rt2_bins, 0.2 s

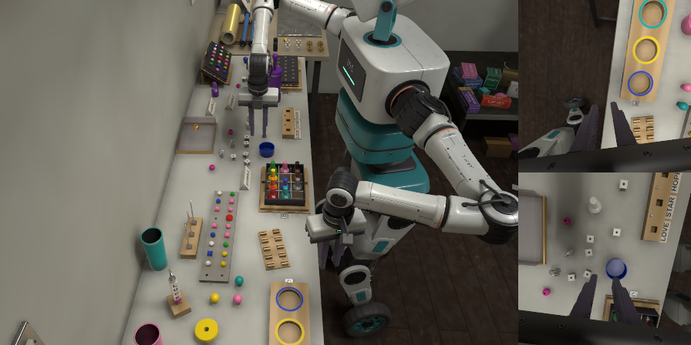R 381 -157 105, 0 1 -100, -97 23 0, 30. L 299 419 123, 0 0 -100, 100 5 0, 25. Base. Camera 578 1018 1029, -12 -72 -69, -99 17 0

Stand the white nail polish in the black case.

0 130 90 128 128 128 127 195 128 128 128 128 128 128 205 128 128 128
